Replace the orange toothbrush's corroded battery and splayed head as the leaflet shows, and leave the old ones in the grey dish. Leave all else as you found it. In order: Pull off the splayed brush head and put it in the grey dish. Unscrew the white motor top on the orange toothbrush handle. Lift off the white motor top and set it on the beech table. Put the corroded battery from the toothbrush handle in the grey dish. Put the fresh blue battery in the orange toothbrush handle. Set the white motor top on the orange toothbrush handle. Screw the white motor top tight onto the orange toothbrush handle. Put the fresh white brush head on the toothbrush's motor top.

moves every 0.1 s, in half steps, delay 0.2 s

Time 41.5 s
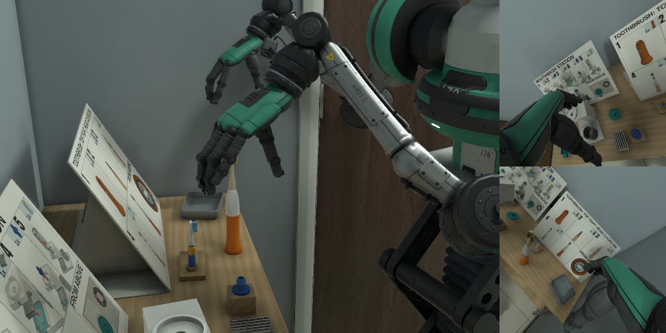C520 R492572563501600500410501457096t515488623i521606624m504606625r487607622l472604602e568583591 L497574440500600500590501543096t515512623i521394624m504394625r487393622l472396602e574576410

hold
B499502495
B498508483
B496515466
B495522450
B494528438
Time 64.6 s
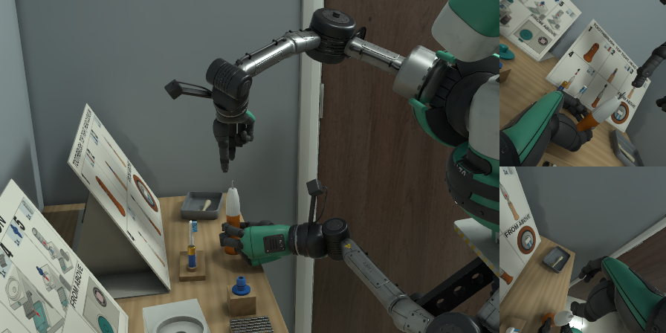C520 R488596515499600504516496599046t515516624i523577625m506577625r490540566l479539559e540536550 L490628508444520580582500558020t514474624i525439626m505438625r490457556l478458551e575626409

R505562485e489506476
R501540497
hold
hold
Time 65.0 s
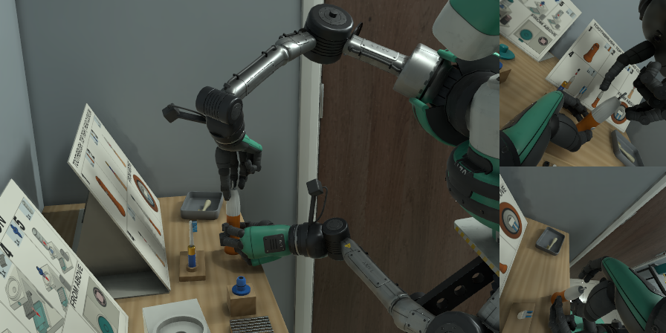C520 R490608510500600501529499596046t515516624i523577625m506577625r490540566l479539559e538536544 L490628508444520580582500558020t514473624i523438626m505438625r490457556l478458551e575626409

hold
R501524502
R501544502
R501540502
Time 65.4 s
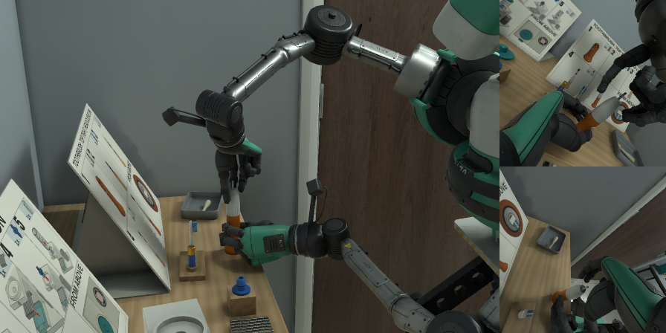C520 R490610510500600500529500596046t515516624i523577625m506577625r490540566l479539559e537536544 L490628508444520580582500558020t514473624i523438626m505438625r490457556l478458551e575626409

R500518500
R500504500
hold
R500500500t500505500i500498500m500498500
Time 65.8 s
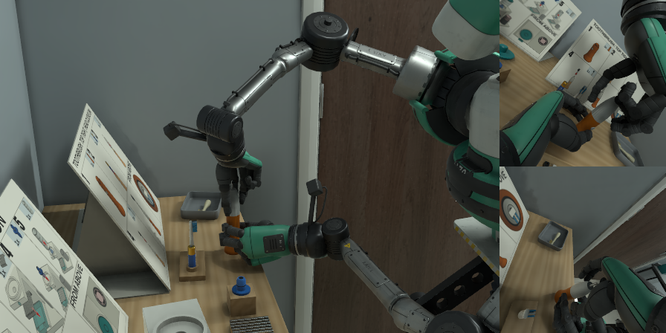C520 R490615510500600501529500596046t515516624i523577625m506577625r490540566l479539559e536539544 L490628508444520580582500558020t514473624i523438626m505438625r490457556l478458551e575626409

Rt500507500i500496500m500495500
hold
Rt500505500i500496500m500495500
Rt500504500i500496500m500495500
Rt500504500m500495500
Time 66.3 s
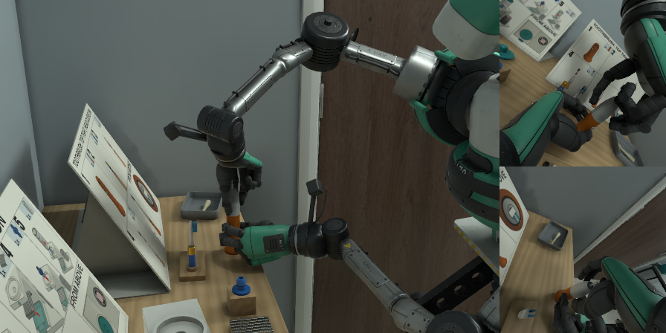C520 R490615510500600500529500596036t515523624i523574625m506573625r490540566l479539559e536539544 L490628508444520580582500558020t514473624i523438626m505438625r490457556l478458551e575626409

Rt500504500i500496500m500495500
Rt500504500m500495500
Rt500505500i500496500m500495500
Rt500500499i500496500m500495500
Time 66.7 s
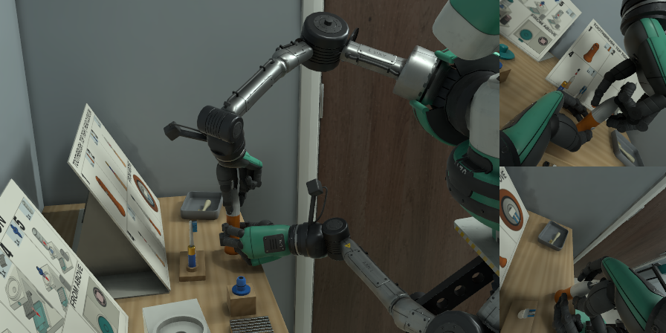C520 R490615510500600500529500596026t515527625i523569625m506566625r490540566l479539559e536539544 L490628508444520580582500558020t514473624i523438626m505438625r490457556l478458551e575626409

Rt500499500m500501500
Rt500502499i500501500m500499499
Rt501511497i500499499m500496498r500500499
Rt501518495i499495498m500491497r500500497l500500498
Ri499493498
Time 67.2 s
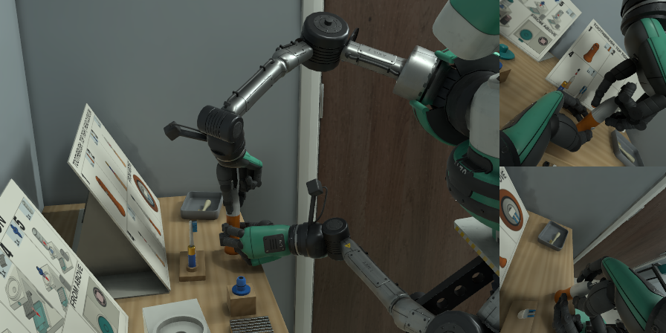C520 R490615510500600500529500596022t515528624i523566625m506565625r490540566l479539559e536539544 L490628508444520580582500558020t514473624i523438626m505438625r490457556l478458551e575626409

Rr500500497l501500497
Rr500500497
Rt502515496r500500497l501501498
R499500503r500500497l500500498
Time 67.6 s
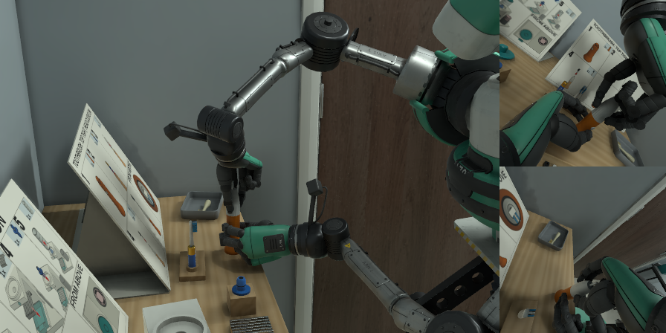C520 R490615510500600501529499596020t515530624i523565624m506564625r490540562l479539556e536539544 L490628508444520580582500558020t514473624i523438626m505438625r490457556l478458551e575626410

hold
Rr500500497l500500498
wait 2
R498498501500484500500r499501499l500501498
R498498501500468500500
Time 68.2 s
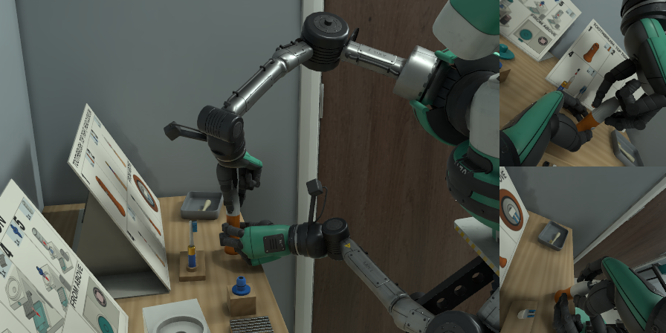C520 R490615510500600500529500596020t515529624i523565624m506564625r491540558l479540553e536539544 L490628508444520580582500558020t514473624i523438626m505438625r490457556l478458551e575626410

R500500500500458500500
R500500500500452500500t500517495m499492497r500501499l500501499e514480517
R500500500500444500500t499519494i500493498m500491496
R498498501500434500500t497521493i499492498m500491496r500502499
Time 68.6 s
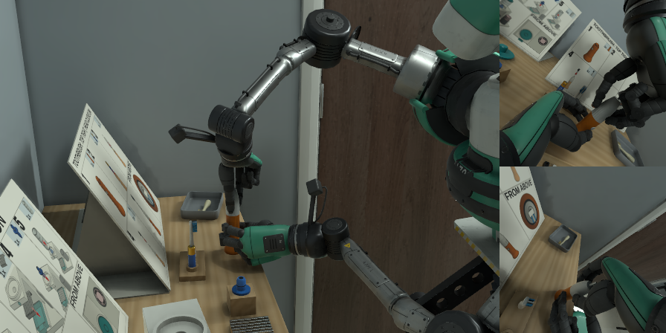C520 R491615510500600500502500600019t518530624i523565624m506563625r490541557l478541551e538537547 L490628508443520580582500558020t514473624i523438626m505438625r490457556l478458551e575626410

R498498501500418500500i499491498
R498498501500402500500t494520493e534502571
R500500500500394500500e543522591
R500498500498394501500t496518494i499493498
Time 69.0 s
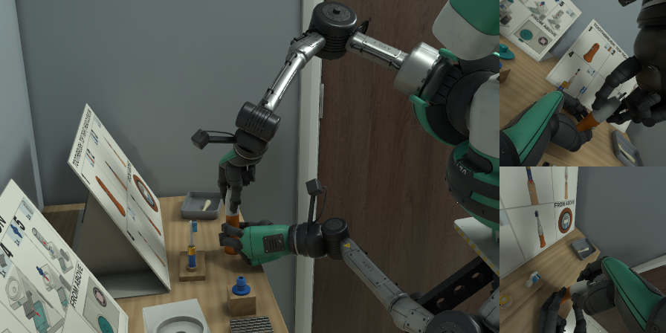C520 R490615511501600501448500586019t518530624i523565625m506563625r490542556l478541551e543535557 L490628508443520580581500558020t514473624i523438626m505438625r490457556l478458551e575626410

R500500500498394501500t499520493i499492498m500490496e559538595
R500498500498394501500e567552595
R501498502500394500500
R501500502498396501500
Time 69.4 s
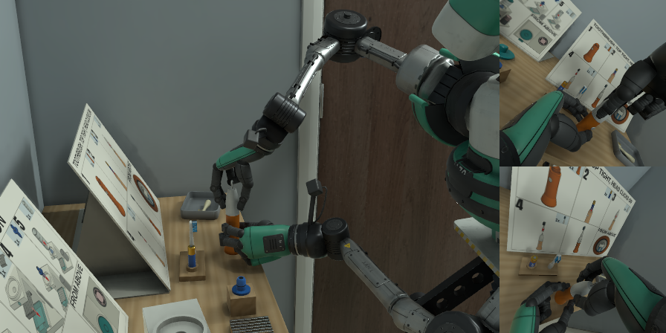C520 R490615510501600501404500527019t515530624i524564625m506564625r490542556l478541551e555542575 L490628508443520580582500558020t514473624i523438626m505438625r490457556l478458551e575626410

R500498500498400501500
R500498500498406501500e536518526
R497498499497412499500
R497498499497418499500e503524508
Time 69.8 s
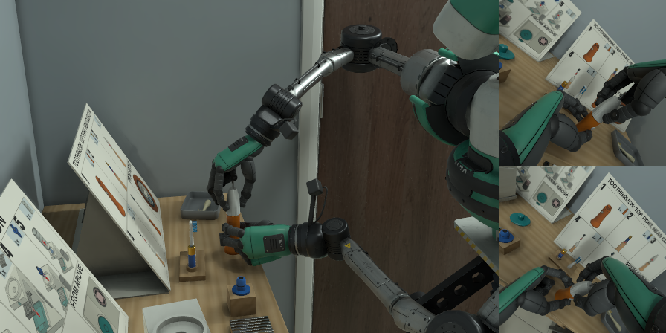C520 R491615511500600502409501458019t515530624i524565625m506564625r490542556l478541551e565549585 L490628508443520580582500558020t514473624i523438626m505438625r490457556l478458551e575626409

R496498501499418498500
R498500501500412500500e478542493 Le501500502
R498500501500406500500
R498500501499402498500
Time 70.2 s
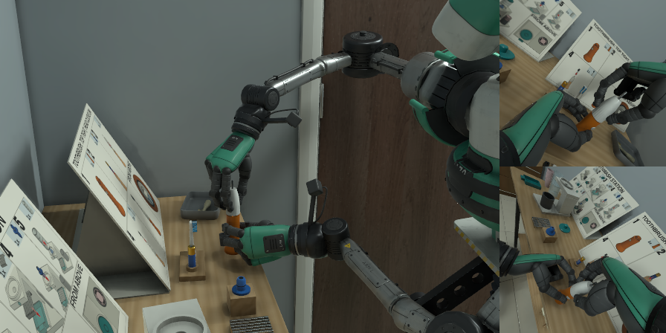C520 R490615511500600501449501414019t515530624i524564625m506564625r490542556l478541551e564554586 L490628508443520580582500558020t514473624i523438626m505438625r490457556l478458551e575626410

R499500498499396498500
R499500498499394498500
R499500498502392499500
R499500498502392499500e428500418 Li497524490
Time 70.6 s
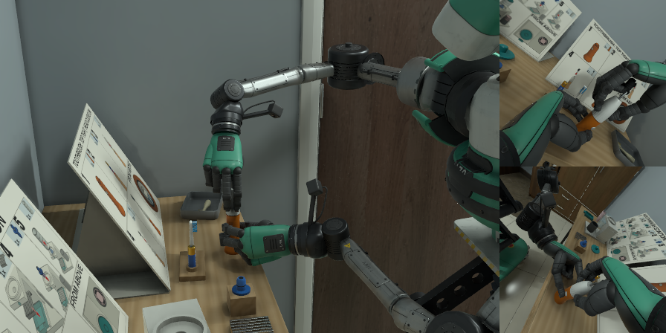C520 R490615511499600500518500402019t515530624i524565625m506564625r490542556l478541551e553559577 L490628508443520580582500558020t514473624i523438626m505438625r490457556l478458551e575626410

R501500497503394498500
R502500499503408498500e451490425
R502500499503428498500t500517495i499493498m500491496
R500500500502456499500t500507498i499497499m500496498
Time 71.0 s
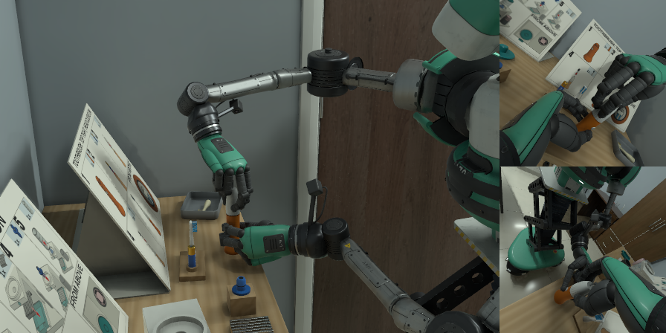C520 R490615510499600499578500438019t515530624i524565625m506564625r490542556l478541551e540559562 L490628508443520580582500558020t514473624i523439626m505438625r490457556l478458551e575626410

Rt500499500i500501500m500501500
R501500502503500501500t500499500i500501500m500501500
R501500502503508501500t500499500i500502500m500502500
R500500500502524499500t500499500i500502500m500502500
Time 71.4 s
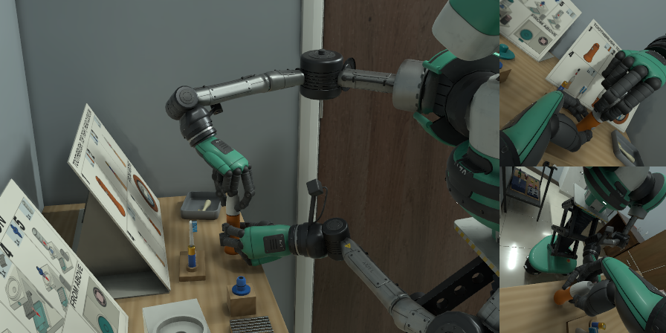C520 R490614511499600500588501453023t515528624i524566625m506565625r490542556l478541551e538558558 L490628508443520580582500558020t514473624i523439626m505438625r490457556l478458551e575626410

R500500500500542500500t500496500i500505500m500505500e518496531
R498500501500570500500t500491500i500508500m500509500r500498503l501498503
R499500503500596500500t500491500i500506500m500507500r500498506l500498505
R501500502498612501500t500495500r500498505l500499504e567492585
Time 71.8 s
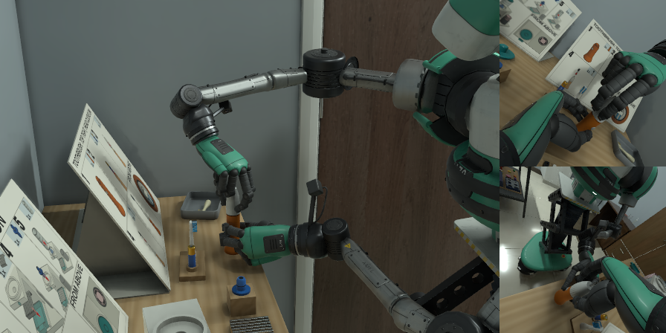C520 R490615510500600501571501430032t515524624i524571625m506570625r490542557l478541551e542558564 L490628508444520580582500558020t514473624i523439626m505438625r490457556l478458551e575626410

R501498502498616501500t500499500l500499505
R503498501498616501500r500500502
R502500499498616501500r500500502l501500503
R499498498497606502500r500500502e564484547
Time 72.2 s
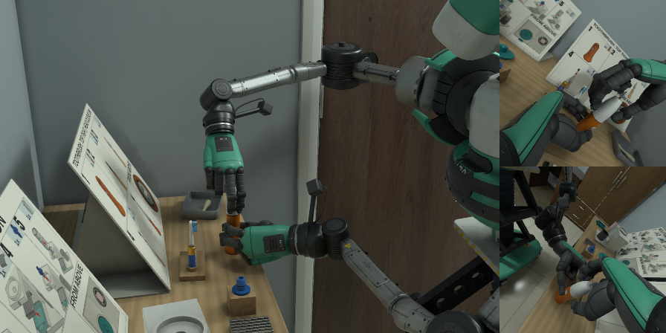C520 R490615511500600502499502400040t515519624i524574625m506574625r490540562l478539558e556557580 L490628508444520580582500558020t514473624i523439626m505438625r490457556l478458551e575626410

R499496498497594502500r500500502
R502498499498588501500r500500502l500500501
R502500499498586501500
R502500499501584502500
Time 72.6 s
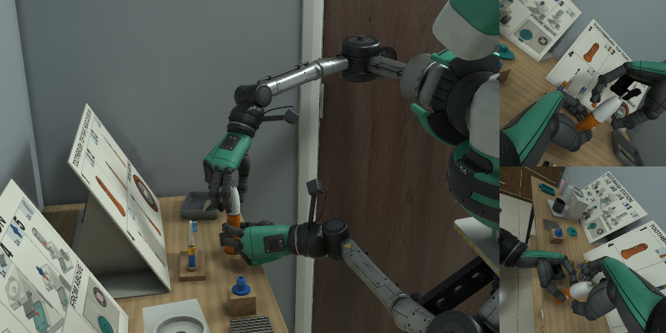C520 R490615511501600501435501424040t515519624i524574625m506574625r490540565l479539559e565554586 L490628508444520580582500558020t514473624i523438626m505438625r490457556l478458551e575626410

R499500498501590502500e488514493
R499500498501600502500
R497502499500608500500
R497496499501612502500
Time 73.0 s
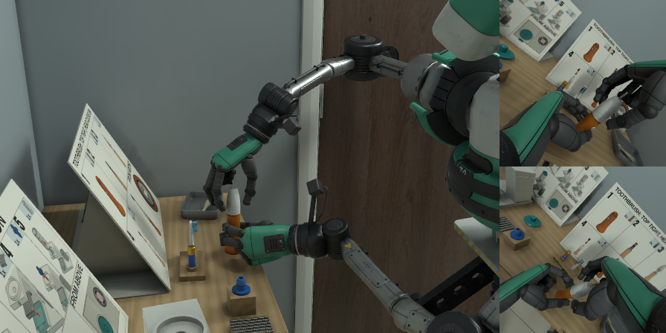C520 R491615511501600500402501478040t515519624i524574625m506574625r490540566l479539560e563555586 L490628508444520580582500558020t514473624i523438626m505438625r490457556l478458551e575627409

R499500498503616501500e421482430
R499500498503616501500e420472414
R497500499502616499500
R500500500502616499500e436492413
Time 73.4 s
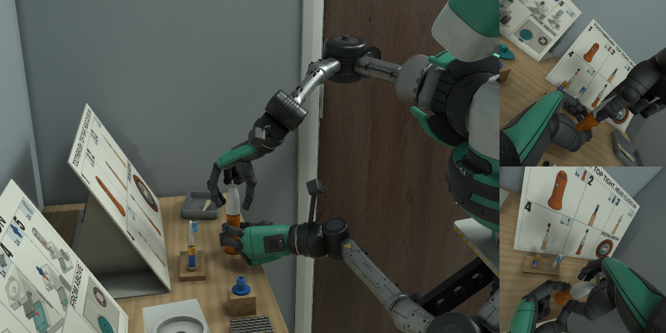C520 R490615510500600499417500555040t515519624i524574625m506574625r490540566l479539560e549552573 L490628508444520580582500558020t514473624i523439626m505438625r490457556l478458551e575626410

R503506501502616496500e446480409
R500502500502616496500e458450403
R497494499502608499500e473442410
R500494500502588499500e482468435
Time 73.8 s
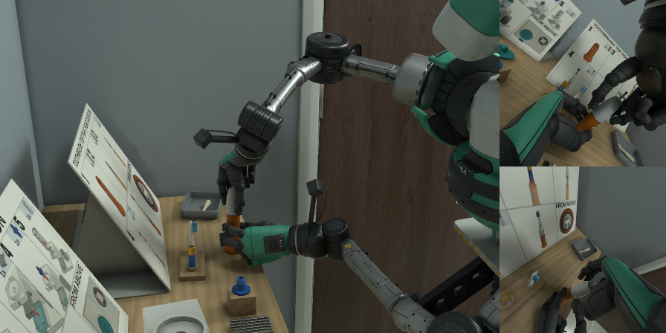C520 R490615510500600500493500600040t515519624i524574625m506574625r490540566l479539560e539546555 L490628508444520580582500558020t514473624i523438626m505438625r490457556l478458551e575626410

R503498501502560499500 Lt503459482i497524489m500516493
R500502500501530497500
hold
Li503526488
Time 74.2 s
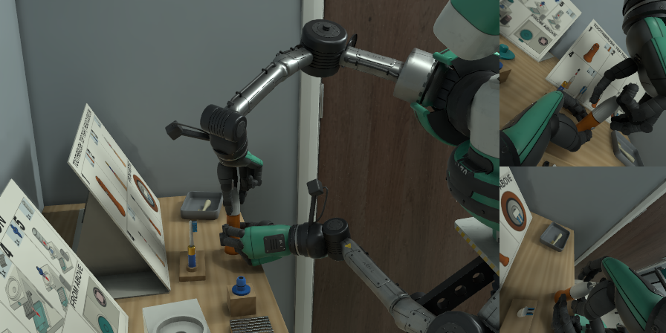C520 R490615510500600501529499596040t515519624i524574625m506574625r490540566l479539560e536543546 L490628508444520580582500558020t513474624i516438626m506438625r490457556l478458551e575626410

Rt500505500i500496500m500495500
hold
Rt500505500i500496500m500495500 Li498523489
Rt500504500i500496500m501495500
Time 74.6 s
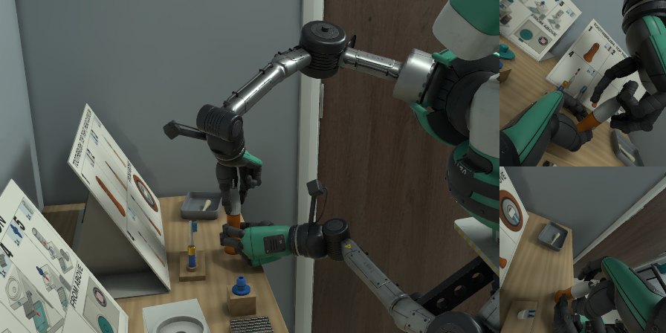C520 R490614510500600501529499596033t515523624i524571625m506571625r490540566l479539560e536543546 L490628508444521580582500558020t515474624i523439626m507438625r490457556l478458551e575626409

Rt500504500i500496500m501495500
Rt500504500i500496500m500499500 Lt502458481i496522491
Rt500504500i500496500m500501499
R500500500t500504500i500496500
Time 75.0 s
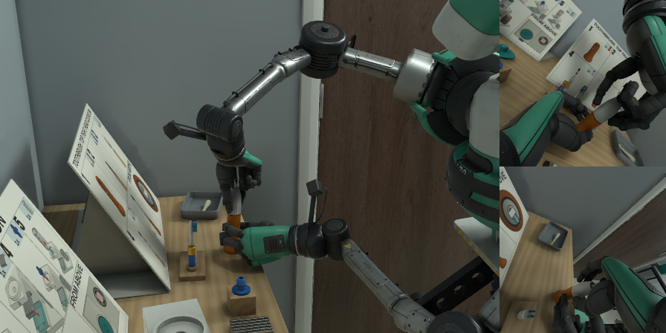C520 R490614510500600501529499596025t515527624i524567625m507567626r490540566l479539560e536543546 L490628508444521580582500558020t515474624i526440625m507438625r490457556l478458551e575626409

Rt500504500i500496500 Li491520491
Rt500501500i500499500m500499500
Rt501508498i499497499m500496499r500500499l500500499
Rt501515495i498494498m499493498r500500497l501500497 Lt504459481i494522490
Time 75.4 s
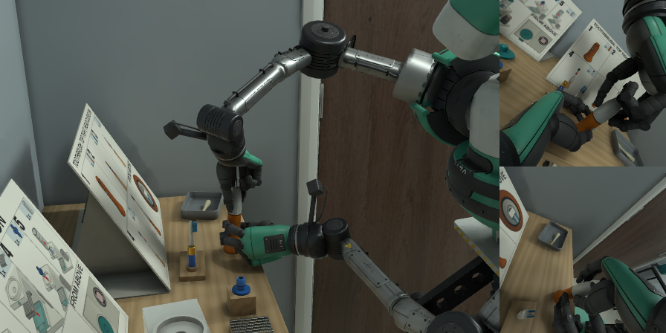C520 R490614510500600501529499596022t515529625i524564626m507568625r490540566l479539560e536543546 L490628508444520580582500558020t514474624i526439626m507438625r490457556l478458551e575626410

Rt502519493i498491497m499491497
Rt501516495i499492498m500493498r500500497l501501497
Rt501513496r500500497l501500497
Rl500500498
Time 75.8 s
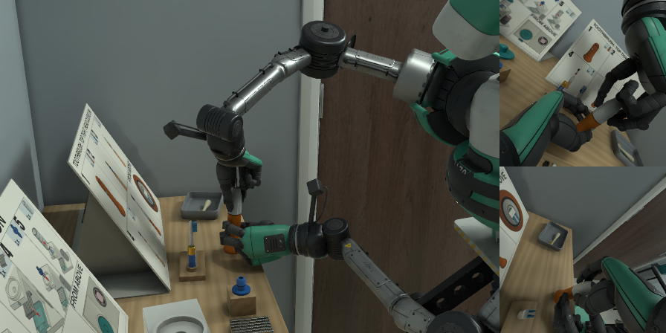C520 R490615510500600501529499596019t516532624i524564625m506567625r490540562l479540556e536543546 L490628508444520580582500558020t514474624i527440626m507438625r490457556l478458551e575626410

Ri499493498m500492498r500500497l500500498 Lt505459481i493522490
R498500501500492500500
R498500501500470500500r500501497l500501498
R500500500498444501500 Lt506458481
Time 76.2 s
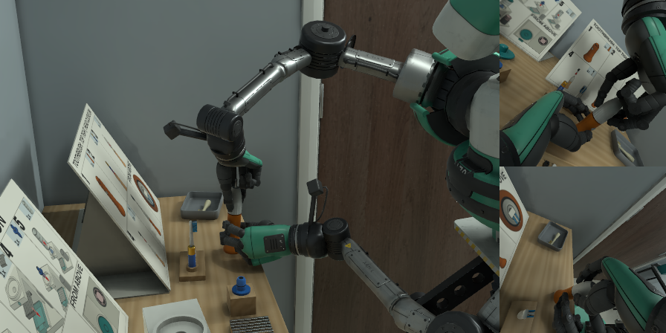C520 R490614510500600501527499596019t516532624i524563625m507567625r490540559l479540554e536543546 L490628508444520580582500558020t514474624i528440626m507438625r490457556l478458551e575626410

R500500500500418500500e522476538
R501500502500402500500t499515496r499501499l500501498
R501498502500396500500t499517495i498492498m499492497e538478561
R501498502500396500500t500520493i498491497m499491496r500501499 Li491523489
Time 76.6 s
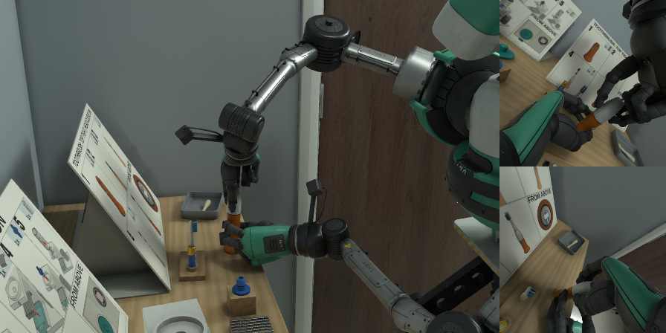C520 R490615510500600501475500597019t516531624i524563625m507566625r490541557l478541552e540539553 L490628508444521580582500558020t515474624i529440626m507438625r490457556l478458551e575626410

R500500500500396500500t500521492r500502499e551492574
R500500500500396500500
R501498502498394501500e563538590
R499498503498394501500 Lt507458480
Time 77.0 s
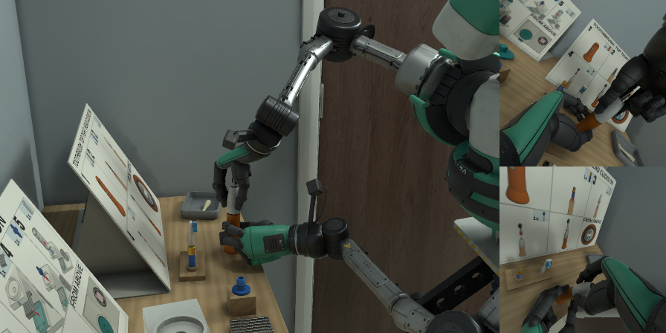C520 R490615510501600501416500554018t516531624i523562625m505566624r490543556l478541551e549538568 L490628508444520580582500558020t515474624i526439626m507438625r490457556l478458551e575626410

R501498504498396501500
R499498503498398501500e560546559
R498498501498404501500
R498496504498410501500
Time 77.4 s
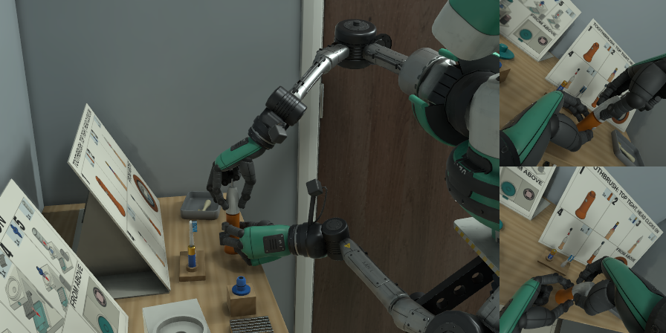C520 R491615510500600501401501483018t516532624i523563625m505566624r490543556l478541551e562547583 L490628508444521580582500558020t516474624i525439626m507438625r490457556l478458551e575626410

R496496505498414501500t499520493
R495496503497416499500
R494496502499416498500e484532494
R496498501499412498500 Li494526488
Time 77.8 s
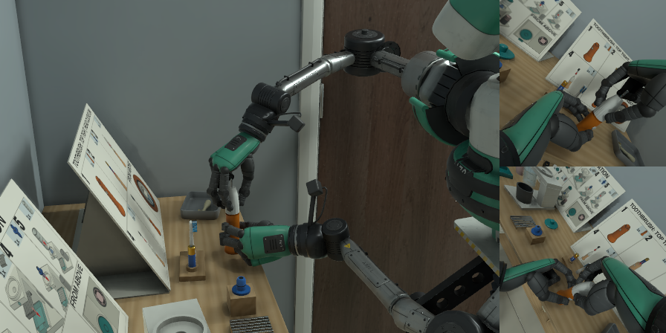C520 R491615511500600501430501428018t516532624i523563625m505566624r490543556l478541551e566552586 L490628508443521580582500558020t516474624i525438626m507438625r490457556l478458551e575626410

R497498502499406498500
R496498501499400498500
R497498499499396498500t498519493
R499498498499394498500
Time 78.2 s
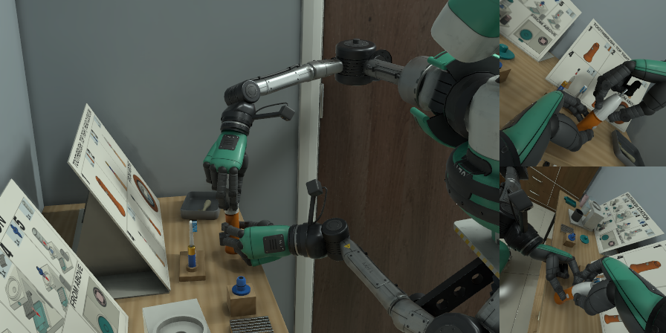C520 R490614511499600501498501400018t516532624i523563625m505566625r490543556l478541551e558557582 L490628508443521580582500558020t517473624i525438626m507438625r490457556l478458551e575627410

R499498498501394497500e427506424
R498500497501394497500 Lt504459481m499515494
R498500497501400497500e441496417
R501500497501416497500e453492428
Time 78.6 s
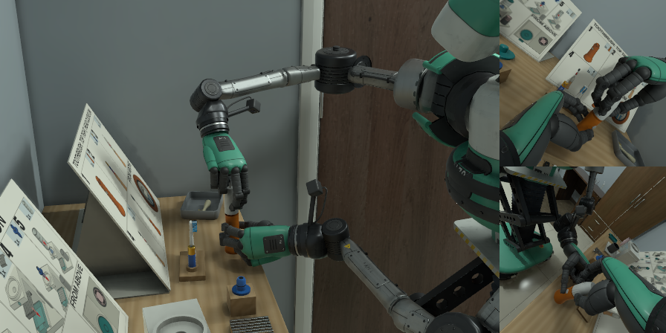C520 R490614511498600500560501420018t515532624i523562625m505567625r490543556l478541551e545559568 L490628508443521580581500558020t517473624i525438626m506439625r490457556l478458551e575626410

R499498498502438496500t499513496i499494498m500493498
Rt500503500i500499500m500498500
R500500500t500499500i500501500m500501500
R502500499500504500500t500499500i500502500m500502500
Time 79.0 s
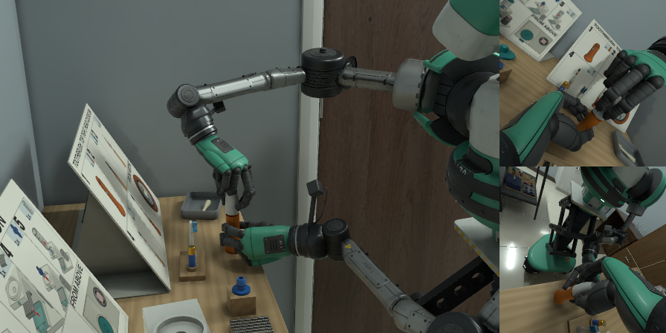C520 R490614511500600500589500454019t515531624i523563625m505567625r490543556l478541551e538558558 L490628508443520580582500558020t517473624i525438626m507439625r490457556l478458551e575626409

R502500499500514500500t500499500i500502500m500502500 Lt503459481i495526488
R500500500500532500500t500498500i500503500m500503500
R500500500500554500500t500492499i500508500m500507500r500499502l500499501e521498539
R500500500500582500500t500489499i500508500r500497503l501498505
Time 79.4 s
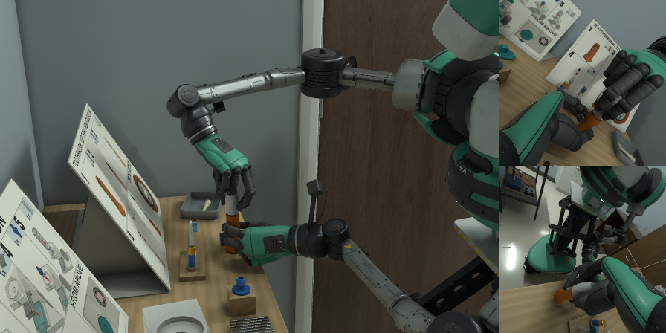C520 R490614510500600501583501445024t515528625i524566625m505570625r490543556l478541551e539558560 L490628508443520580582500558020t517473624i524438626m507438625r490457556l478458551e575626409

R501498502500602500500t500492500m501503500r500498506l500499504e558492579
R501498502498614501500m501500500r500499504l500499503
R501498502497616502500i500501500l500499504
R501500502496616501500t500501500r500500502l501499504e574490566
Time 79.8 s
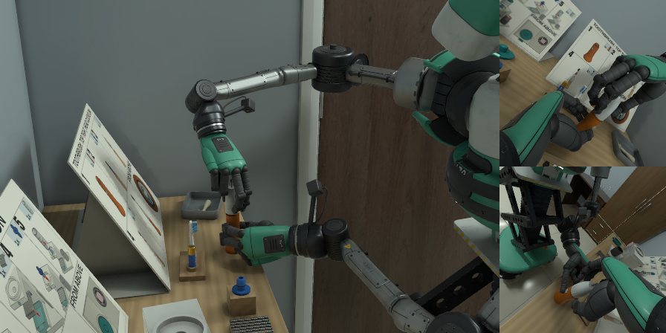C520 R490614511500600502532502405041t515519624i524573625m506575625r490540561l478540555e550557574 L490628508444521580582500558020t517473624i523438626m507438625r490457556l478458551e575626410

R500498500497612502500r500500502 Lt503459481
R501498497498602501500r500500502
R501498497498592501500r500500502l500500501
R502498499498586501500r500500502
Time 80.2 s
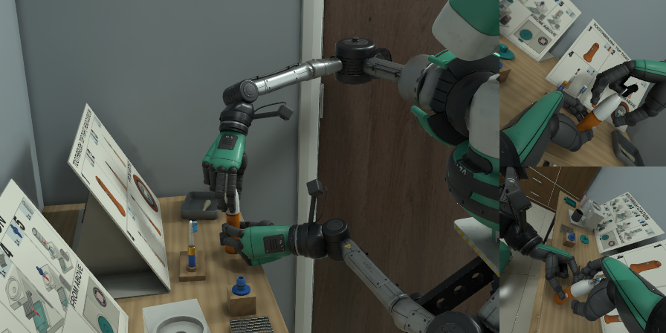C520 R490614511500600501455501410040t515519624i524574625m506575625r490540564l479539559e563555585 L490628508444521580582500558020t516473624i523438626m507438625r490457556l478458551e575626409

R502500499498584501500r500500502
R500500500500586500500
R499500498500594500500e478506488 Le502500499
R497498499501602502500
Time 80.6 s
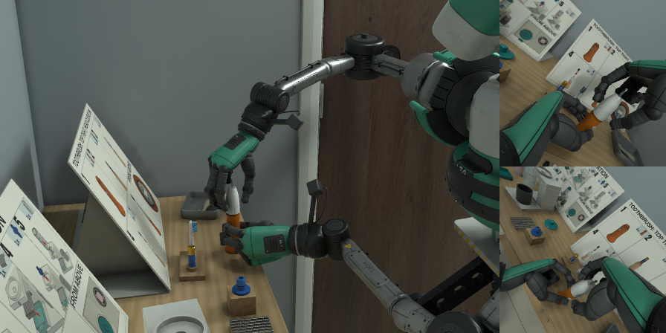C520 R491614511501600500412501452040t515519624i524574625m506575625r490540566l478539560e566553587 L490628508444521580582500558020t516473624i523438626m507438625r490457556l478458551e575626410

R497500499501610502500
R497500499501614502500e425480436
R499502498502616499500
R497500499502616499500e423478414 Lt502459481i496525488
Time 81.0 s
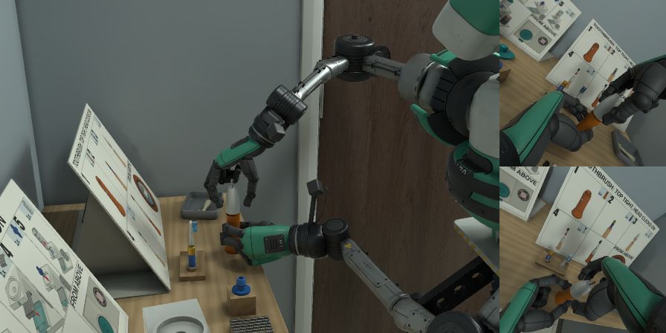C520 R490614511500600499403500525040t515519624i524574625m507575625r490540566l478539560e556552579 L490628508444521580582500558020t516473624i523438626m507438625r490457556l478458551e575626410

R500500500502618499500
R500500500503618498500e438490409
R502502499502616496500e451476410
R502500499501614497500e463452407
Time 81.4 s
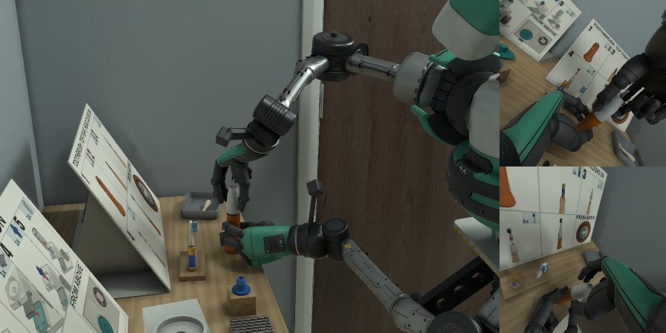C520 R490614511499600499453500588040t515519624i524574625m506575625r490540566l478539560e542550562 L490628508444521580582500558020t516474624i527439626m507438625r490457556l478458551e575626410

R502498499501600497500e477452420
R499496498502580499500e486468442
R500498500501548497500
R500500500501520497500
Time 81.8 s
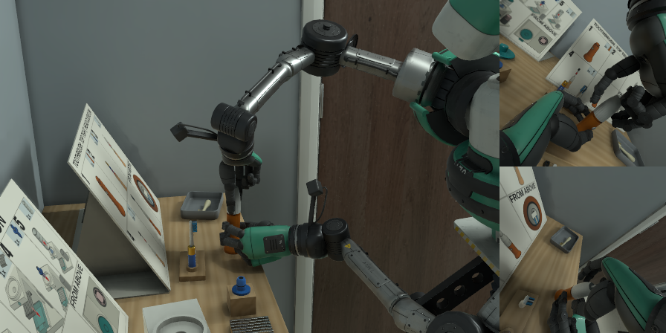C520 R490614510499600500521500598040t515519624i524574625m506575625r490540566l478539560e537542547 L490628508444521580582500558020t515474624i527439626m507438625r490457556l478458551e575626410

hold
hold
Rt500505500i500496500m500496500 Lt504459481
hold
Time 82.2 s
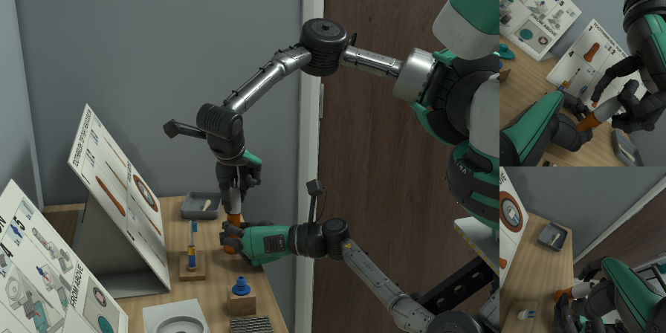C520 R490614510500600501529499596040t515519624i524574625m506575625r490540566l478539560e536542545 L490628508444521580582500558020t515474624i527439626m507438625r490457556l478458551e575626410

Ri500496500m500496500
Rt500503500i500496500m500496500
Rt500503500i500496500m500496500
Rt500503500i500496500m500496500
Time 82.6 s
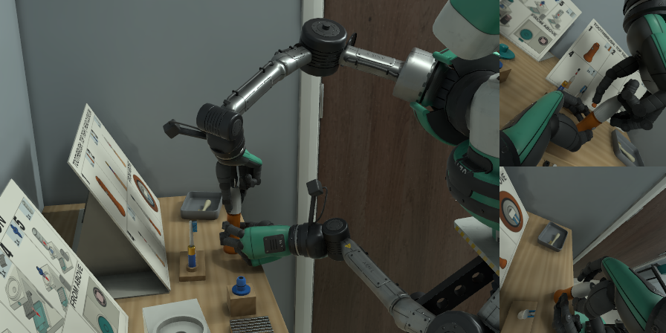C520 R490614510500600501529499596029t515525624i524568625m506569625r490540566l478539560e536542545 L490628508444521580582500558020t515474624i527439626m507438625r490457556l478458551e575626410

Rt500504500i500496500m500496500
Rt500504500i500496500m500498500 Lt505459481i492525488
Rt500501500i500496500m500501500
Rt500499500i500495500
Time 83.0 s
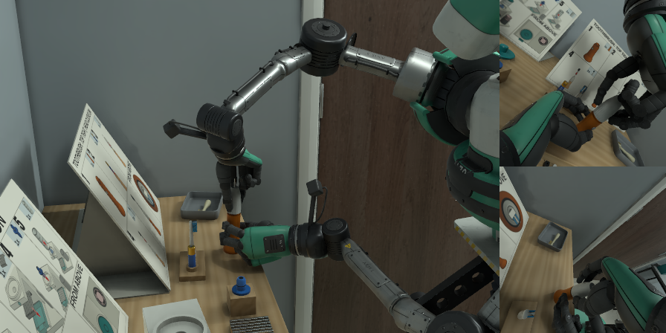C520 R490614510500600501529499596023t515527625i524563625m506567625r490540566l478539560e536542545 L490628508444521580582500558020t515473624i526439626m507438625r490457556l478458551e575626410

Rt500506499i500498500m500496499
Rt501514496i499496498m500493498r500500497l501501498
Rt501513497
Rr500500497l501501497
Rt501513496i499494498m499494498r500500497
